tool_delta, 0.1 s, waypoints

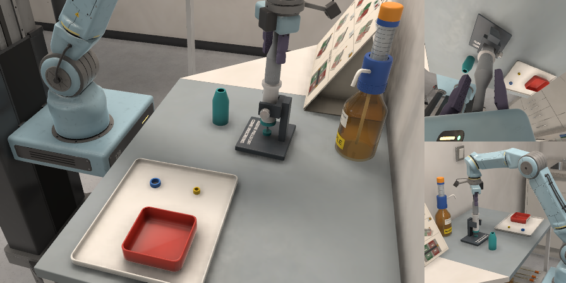R 130 328 729, 0 100 -1, 36 -1 -93, 45. Camera 544, 0 59 81, 100 0 0

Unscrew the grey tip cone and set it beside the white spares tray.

R486495500500500582500
